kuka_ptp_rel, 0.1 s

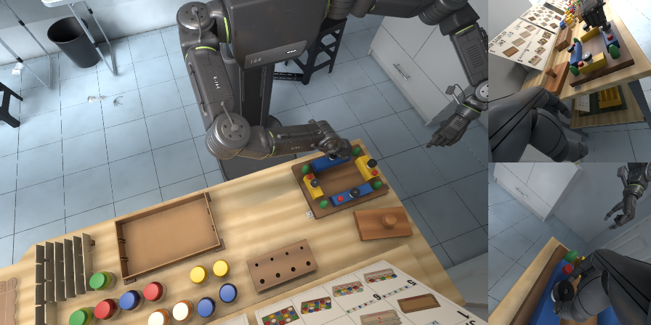R joints 78 8 -109 94 68 -34 11, 395 144 39, 0 0 -100, 10 99 0, 18, tips 13 18 104, 13 61 105, 5 37 62, -8 33 55, -18 33 49. L joints 79 76 -104 72 136 -56 -85, 473 466 75, 0 0 -100, -51 86 0, 26, tips 13 -12 105, 13 -65 105, 5 -37 62, -8 -33 55, -18 -33 50. Torso joints 675. Base. Camera 695 -289 845, -42 14 -90, 33 94 -1

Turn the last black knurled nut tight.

R: PTP_REL {A1 -0.07, A2 0.10, A3 -0.05, A4 0.03, A5 -0.07, A6 0.06, A7 -0.04}
R: GRIP(13.6)
R: SET_thumb({thumb_x 0.2, thumb_y 3.9, thumb_z 0.0})
R: SET_index({index_x 0.1, index_y -5.0, index_z 0.0})
